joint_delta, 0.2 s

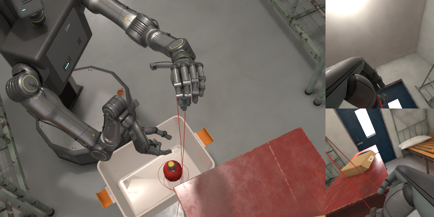R joints 40 11 129 -18 -109 86, 699 -276 887, 79 29 -55, 35 -94 -1, 22, tips 18 28 148, 18 84 149, 8 52 89, -12 48 79, -25 47 71. L joints 101 -4 35 108 -22 -67, 793 -299 1332, 42 -90 -10, -7 8 -99, 13, tips 17 -40 148, 25 -71 149, 5 -72 149, -15 -72 145, -33 -75 130. Torso joints 470. Camera 1009 -769 2321, -24 39 -89, 93 35 -9

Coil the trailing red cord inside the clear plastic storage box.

R500500500500500500499t500500500i500501500m500500500r500500500l500500500 L500500500500500500499t500501500i500500500m500500500r500500500l500500500
